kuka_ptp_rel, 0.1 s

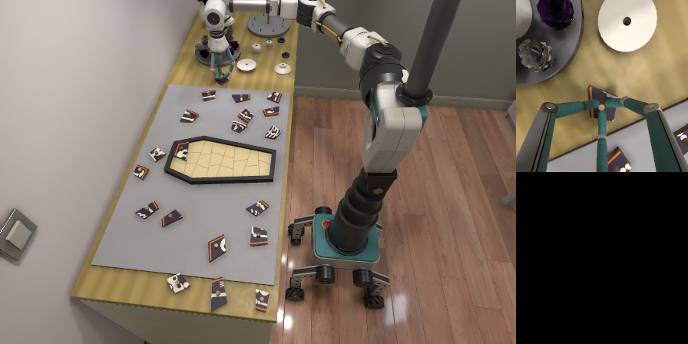R joints 95 61 -89 64 -94 90 62, 621 -493 25, 1 -6 -100, -52 85 -6, 12, tips 0 -12 199, 11 6 199, -10 6 200. Torso joints 289. Base. Camera 339 686 920, 6 -59 -80, -100 -10 -1

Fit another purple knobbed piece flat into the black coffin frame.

GRIP(0.0)
SET_thumb({thumb_x 0.0, thumb_y 6.6, thumb_z -2.9})
SET_index({index_x -9.0, index_y -5.2, index_z -4.0})
SET_middle({middle_x 9.5, middle_y -5.4, middle_z -4.4})
